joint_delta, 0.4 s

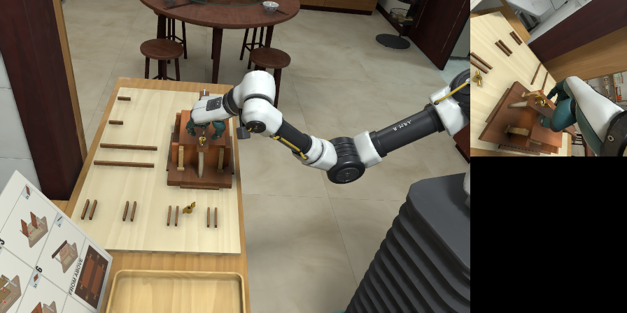R joints 40 16 89 -14 -91 3, 567 -432 171, -6 -37 -93, 94 -34 7, 25, tips 15 19 124, 15 75 125, 7 44 74, -10 40 66, -21 39 60. Torso joints 393. Base. Camera 795 363 777, -29 -72 -63, -95 30 10

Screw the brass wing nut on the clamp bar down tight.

R444536608576458466501t500500501i500500500m500500499r500500500l500500500 B500500500
